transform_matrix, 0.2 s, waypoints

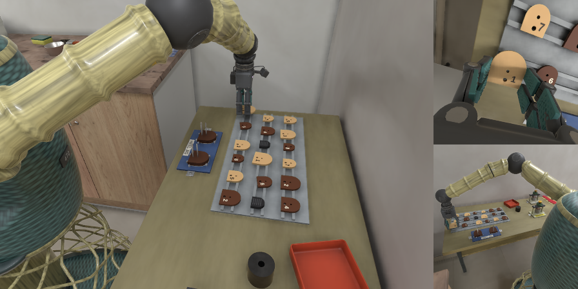R 707 352 47, 1 -1 -100, -26 -97 1, 55. Base. Camera 535 -573 591, 5 79 -61, 99 -10 -4
matrix: 0.966 -0.257 0.012 0.707 -0.257 -0.966 -0.010 0.352 0.014 0.006 -1.000 0.047; gripper: 0.055
base: 0.000 0.000 0.000

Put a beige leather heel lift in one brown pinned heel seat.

matrix: 0.966 -0.257 0.011 0.696 -0.257 -0.966 -0.009 0.342 0.013 0.006 -1.000 0.078; gripper: 0.049
